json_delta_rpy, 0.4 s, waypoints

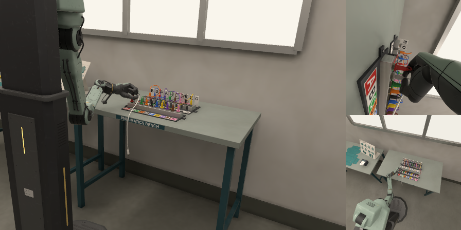R 680 -48 935, 17 -91 -37, 97 9 22, 0, tips 19 48 127, 25 66 130, 8 54 76, -13 51 67. Base. Camera -900 -840 1400, 90 31 -31, 35 -94 7

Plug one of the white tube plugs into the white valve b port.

{"arm": {"position": {"x": -1.5, "y": -0.9, "z": -1.2}, "rotation": {"roll": -0.5, "pitch": 1.5, "yaw": 0.0}, "thumb": {"thumb_x": 5.6, "thumb_y": 15.1, "thumb_z": -9.0}, "index": {"index_x": 3.5, "index_y": -17.5, "index_z": -11.0}, "middle": {"middle_x": 0.0, "middle_y": -0.5, "middle_z": 1.4}, "ring": {"ring_x": 0.0, "ring_y": 0.5, "ring_z": 1.5}}, "base": {"forward": -0.1, "left": 0.0, "turn_left": 0.0}}
